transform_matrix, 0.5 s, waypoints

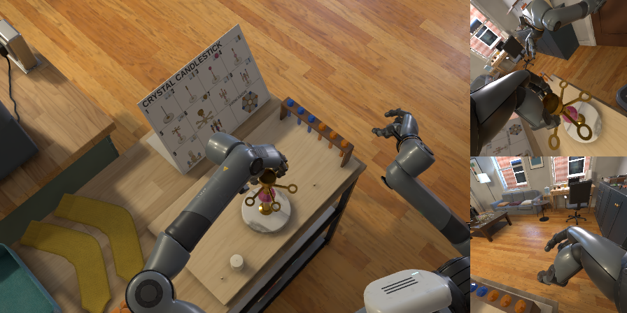R 537 -424 1016, 67 18 -72, 26 -97 0, 29, tips 17 15 124, 26 78 125, 6 43 74, -13 41 66. L 541 -34 1065, 0 1 -100, 7 100 1, 48, tips 17 -14 124, 26 -79 125, 6 -78 125, -13 -42 57. Camera 68 270 2229, 43 -20 -88, -48 -88 -4
right matrix: 0.693 0.260 0.673 0.537 0.190 -0.966 0.178 -0.424 0.696 0.004 -0.718 1.016; gripper: 0.029; thumb: 0.017 0.015 0.124; index: 0.026 0.078 0.125; middle: 0.006 0.043 0.074; ring: -0.013 0.041 0.066
left matrix: -0.998 0.068 0.001 0.541 0.068 0.998 0.009 -0.034 0.000 0.009 -1.000 1.065; gripper: 0.048; thumb: 0.017 -0.014 0.124; index: 0.026 -0.079 0.125; middle: 0.006 -0.078 0.125; ring: -0.013 -0.042 0.057

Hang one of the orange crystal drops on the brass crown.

right matrix: 0.693 0.259 0.672 0.537 0.189 -0.966 0.178 -0.424 0.696 0.004 -0.718 1.016; thumb: 0.016 0.015 0.124; middle: 0.006 0.044 0.074
left matrix: -0.683 -0.731 -0.011 0.539 -0.731 0.683 -0.009 -0.036 0.014 0.002 -1.000 1.065; middle: 0.006 -0.079 0.125; ring: -0.013 -0.040 0.064
